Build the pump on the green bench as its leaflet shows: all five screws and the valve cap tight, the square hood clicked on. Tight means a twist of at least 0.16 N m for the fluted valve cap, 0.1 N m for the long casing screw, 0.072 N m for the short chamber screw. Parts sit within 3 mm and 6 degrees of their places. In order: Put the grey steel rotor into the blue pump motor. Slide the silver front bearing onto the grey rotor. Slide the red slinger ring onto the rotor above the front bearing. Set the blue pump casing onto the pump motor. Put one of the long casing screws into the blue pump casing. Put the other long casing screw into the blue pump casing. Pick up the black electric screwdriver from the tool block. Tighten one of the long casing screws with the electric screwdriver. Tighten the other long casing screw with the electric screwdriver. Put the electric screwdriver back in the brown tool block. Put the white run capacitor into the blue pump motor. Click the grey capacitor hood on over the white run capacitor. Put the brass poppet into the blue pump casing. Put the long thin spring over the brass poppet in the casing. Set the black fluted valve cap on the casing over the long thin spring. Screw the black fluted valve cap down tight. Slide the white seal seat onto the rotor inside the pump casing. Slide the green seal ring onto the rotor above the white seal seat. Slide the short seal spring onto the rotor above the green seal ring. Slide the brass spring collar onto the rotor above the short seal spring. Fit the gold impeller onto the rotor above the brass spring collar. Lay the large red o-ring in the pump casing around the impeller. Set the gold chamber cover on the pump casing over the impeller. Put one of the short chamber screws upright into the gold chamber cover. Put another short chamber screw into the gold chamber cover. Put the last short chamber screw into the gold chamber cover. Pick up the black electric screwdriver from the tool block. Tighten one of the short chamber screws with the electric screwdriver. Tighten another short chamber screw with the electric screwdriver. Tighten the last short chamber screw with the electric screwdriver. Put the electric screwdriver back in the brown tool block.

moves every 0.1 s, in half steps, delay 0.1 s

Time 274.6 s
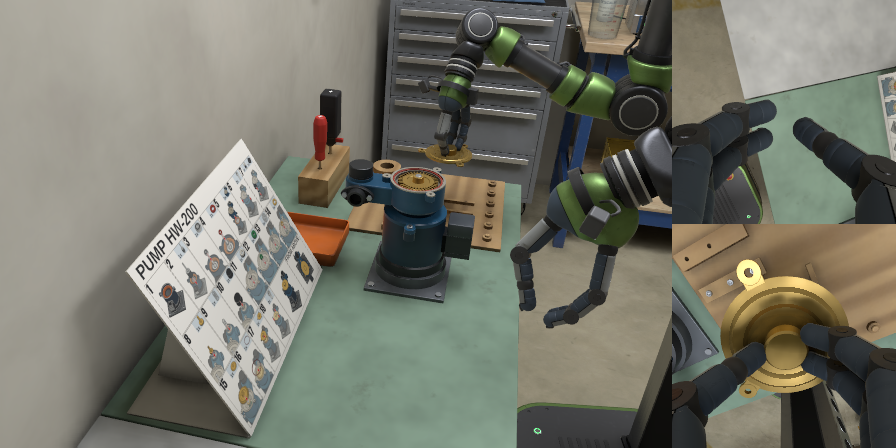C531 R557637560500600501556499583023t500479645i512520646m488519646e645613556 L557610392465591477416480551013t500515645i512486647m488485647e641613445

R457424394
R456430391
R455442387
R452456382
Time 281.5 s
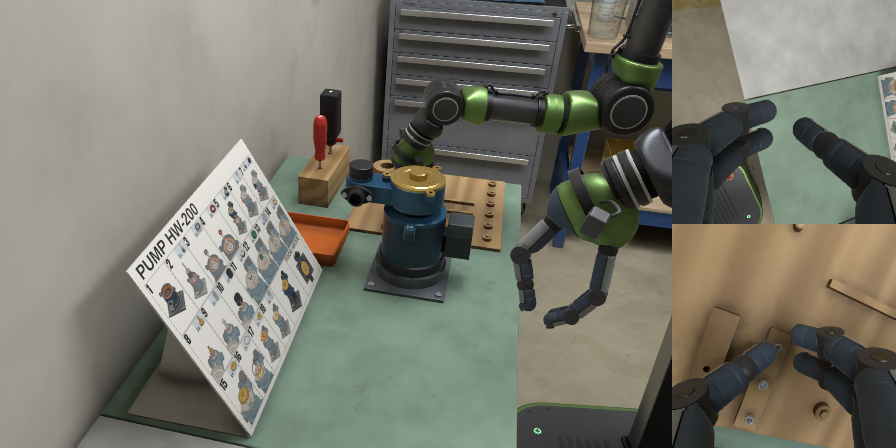C531 R545673567516595526595478523011t500486645i512513647m488514647e639613555 L557610392464591477416480551013t500515645i512486647m488485647e641613445

R500532500
R500526500
R502518501
hold
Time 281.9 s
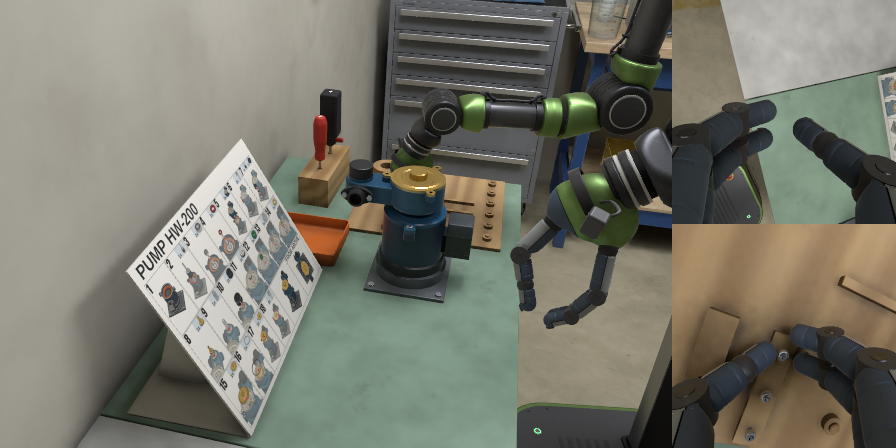C531 R544677567516595526595478523011t500486645i512513647m488514647e638612555 L557610392464591477416480551013t500515645i512486647m488485647e641613445

hold
hold
Rt500504500i500495500m500495500
R502500501t500505500
Rt500505500i500494500m500495500
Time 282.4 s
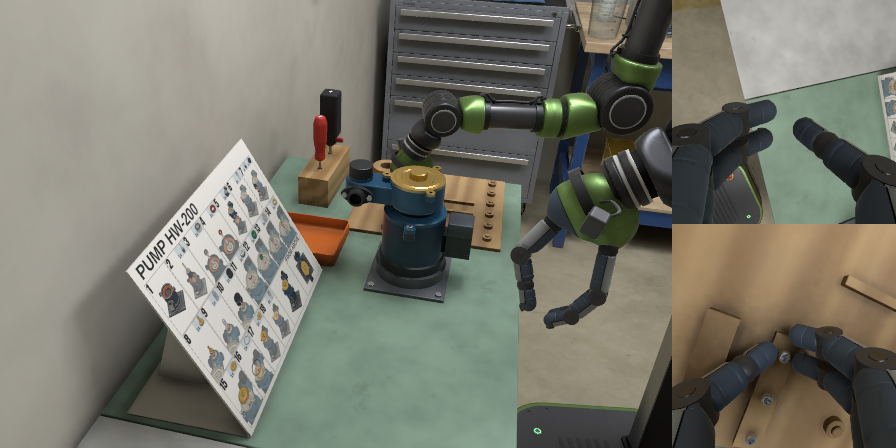C531 R544677567516595526595478523005t500488646i512509647m488510647e638612555 L557610392464591477416480551013t500515645i512486647m488485647e641613445

Rt500501500i500494500m500494500
Rt500502499i500499499m500498499
hold
hold
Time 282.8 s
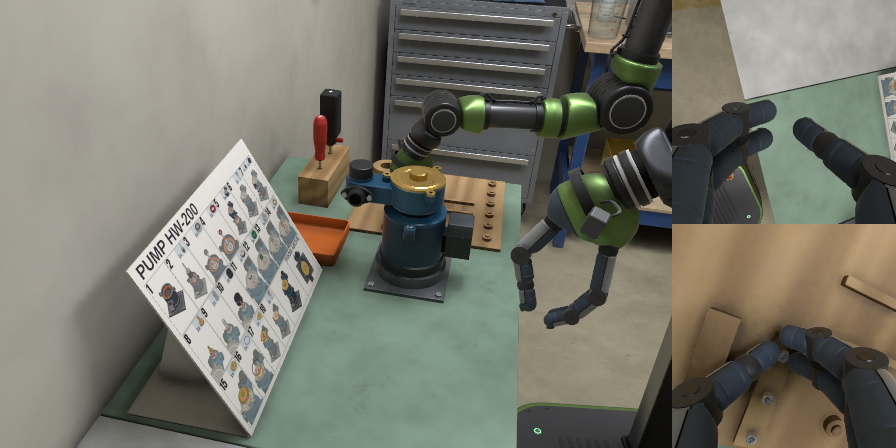C531 R544677567516595526595478523003t500488646i512506646m488510647e638612555 L557610392464591477416480551013t500515645i512486647m488485647e641613445

hold
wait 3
R504500501
R504498501
hold
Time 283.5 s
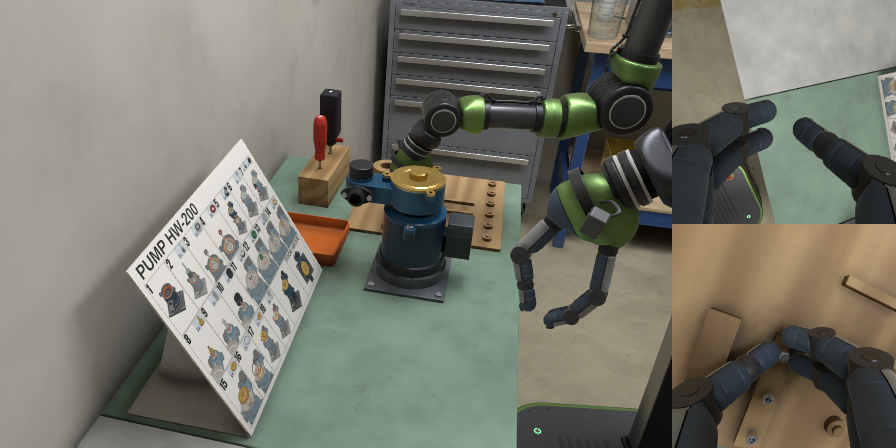C531 R544677567516595526595478523003t500488646i512507646m488510647e638612555 L557610392464591477416480551013t500515645i512486647m488485647e641613445

hold
R504496501
R504494501
hold
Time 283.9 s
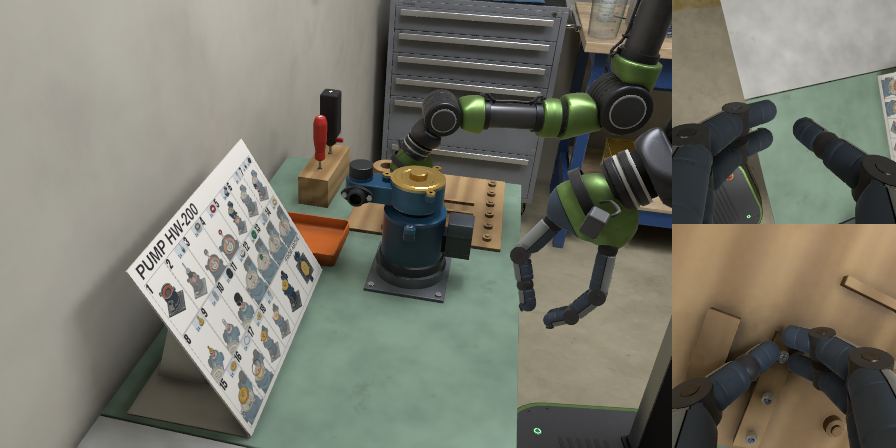C531 R544676567516595526595478523004t500487646i512507646m488509647e638612555 L557610392464591477416480551013t500515645i512486647m488485647e641613445

R502492501
R502492501
hold
hold
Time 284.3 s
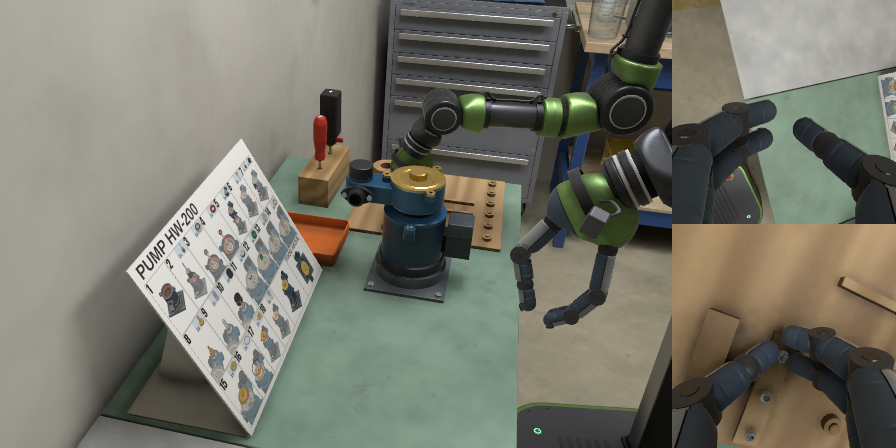C531 R545676567516595526595478523002t500489645i512507646m488509647e639612555 L557610392464591477416480551013t500515645i512486647m488485647e641613445

hold
hold
hold
hold
R500498500
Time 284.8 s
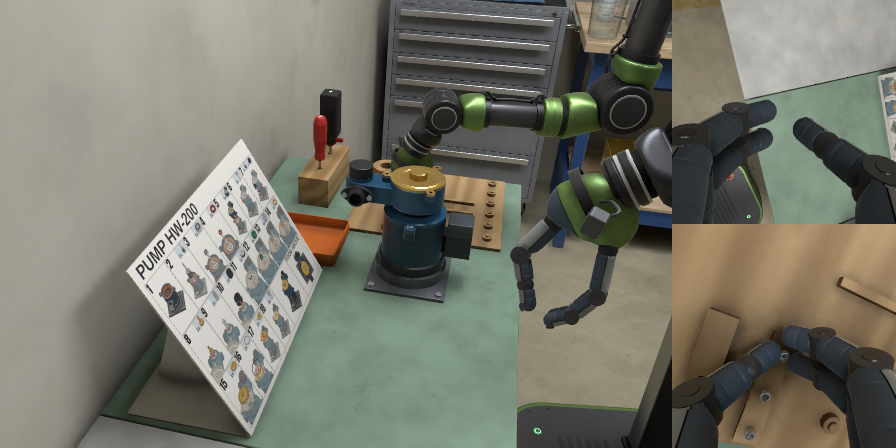C531 R544676567516595526595478523002t500489645i512507646m488509647e638612555 L557610392464591477416480551013t500515645i512486647m488485647e641613445

Rm500498499
hold
hold
R502494501t500501500
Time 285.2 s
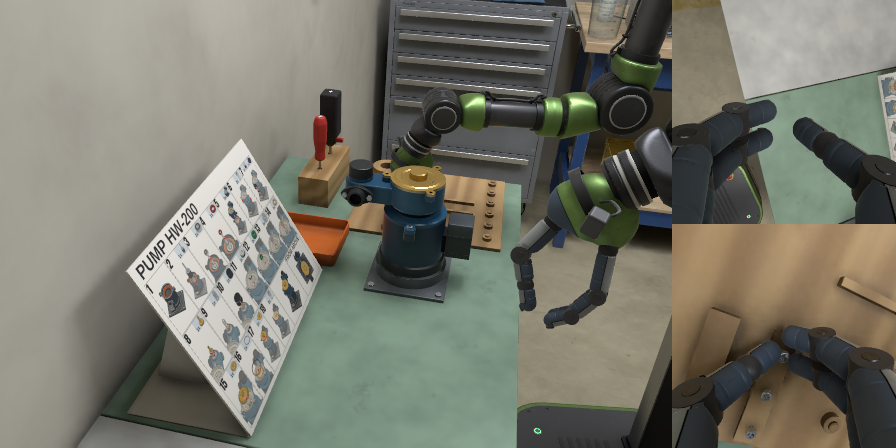C531 R544675567516595526595478523002t500489645i512507646m488509646e638612555 L557610392464591477416480551013t500515645i512486647m488485647e641613445

R500484500m500499500
R498462491500498500500
R493440480500494500500
R485418461500490500500m500498499
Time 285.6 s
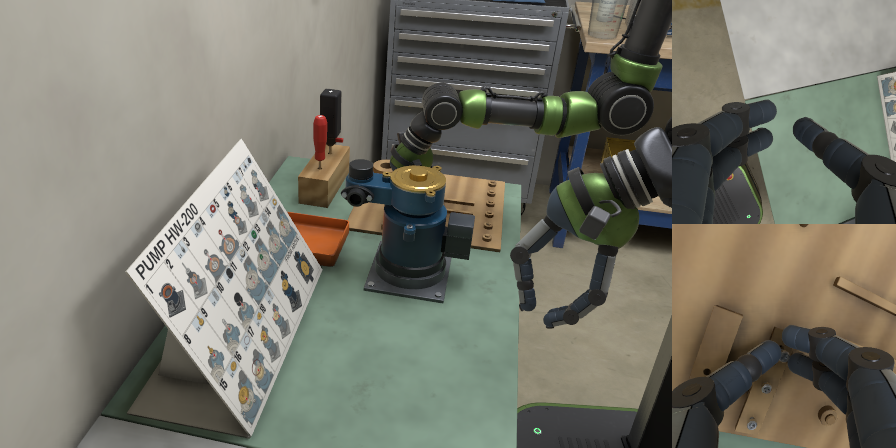C531 R544670565516595526595478524002t500489646i512507646m488510647e638612555 L557610392464591477416480551013t500515645i512486647m488485647e641613445

R478402443500486500500
R469392428500482500500
R467388421500480500500
R465388419500480500500
